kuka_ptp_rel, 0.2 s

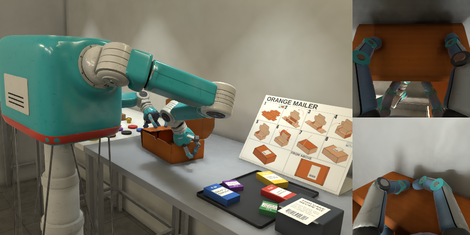R joints 62 44 -84 109 -145 76 141, 474 -177 28, 50 -7 -87, -52 77 -36, 12, tips 0 -12 120, 12 0 120, 0 13 120, -11 0 120. L joints 46 19 -28 59 93 -82 -127, 506 58 77, -20 -82 -54, 77 21 -60, 94, tips 0 72 123, 65 0 123, 0 -36 123, -35 0 123. Torso joints 521. Base. Camera -454 -991 448, 70 68 -21, 71 -71 4

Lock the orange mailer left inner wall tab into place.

R: PTP_REL {A1 -0.08, A2 -0.08, A3 -0.06, A4 -0.12, A5 -0.10, A6 -0.07, A7 0.02}
R: GRIP(0.3)
L: PTP_REL {A1 0.53, A2 1.40, A3 -3.14, A4 2.67, A5 -1.57, A6 1.85, A7 2.97}
L: GRIP(79.2)
L: SET_thumb({thumb_x 0.0, thumb_y -12.7, thumb_z 0.9})
L: SET_index({index_x -10.4, index_y 0.0, index_z 1.5})
L: SET_middle({middle_x 0.0, middle_y 0.7, middle_z -1.8})
L: SET_ring({ring_x 0.5, ring_y 0.0, ring_z -1.8})
SET_torso({t1 1.0})
